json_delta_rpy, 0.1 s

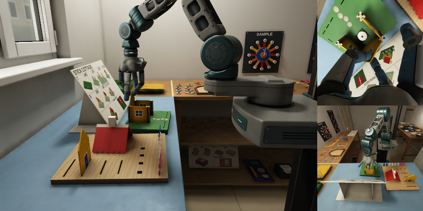R 574 -204 149, 3 -1 -100, 100 -4 3, 0, tips 0 -9 157, 97 0 156, 0 10 157, -108 0 151. Base. Camera 376 774 382, 8 -95 -29, -100 -8 -1

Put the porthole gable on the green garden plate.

{"arm": {"grip": 0.05, "middle": {"middle_x": 0.0, "middle_y": 1.4, "middle_z": -0.3}}}
